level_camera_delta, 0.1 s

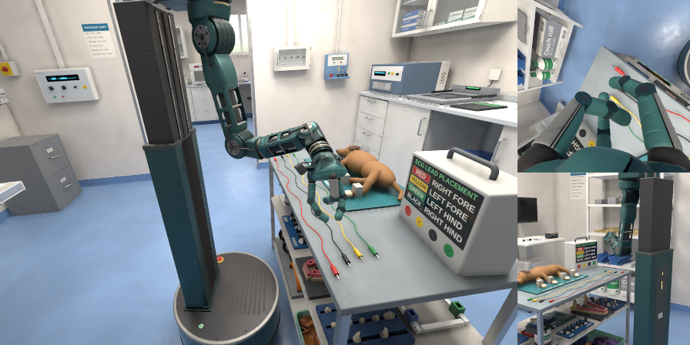R 168 355 494, 7 84 -54, -10 54 83, 27, tips 0 29 106, 16 9 153, -16 9 153. Base. Camera 518, -2 42 91, 100 5 0

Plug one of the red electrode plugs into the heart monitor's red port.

R500523500500500500499t500500499i500500500m500500500 B500500500
